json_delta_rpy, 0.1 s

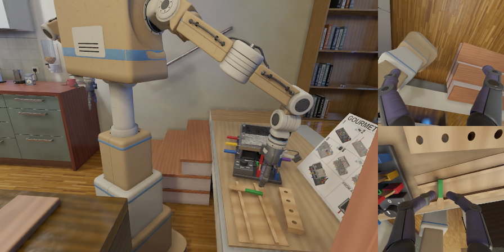R 82 -630 84, -4 15 -99, -97 -23 0, 21, tips 0 -19 146, 0 18 146. L 105 414 179, 1 0 -100, 67 75 1, 126, tips 0 90 136, 0 -90 137. Base. Camera -570 -741 515, 78 51 -35, 56 -83 3

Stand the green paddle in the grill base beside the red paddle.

{"right": {"position": {"x": 0.6, "y": -1.2, "z": -0.2}, "rotation": {"roll": 0.3, "pitch": 0.4, "yaw": 0.2}}, "left": {"position": {"x": 0.4, "y": -0.1, "z": 0.0}}}
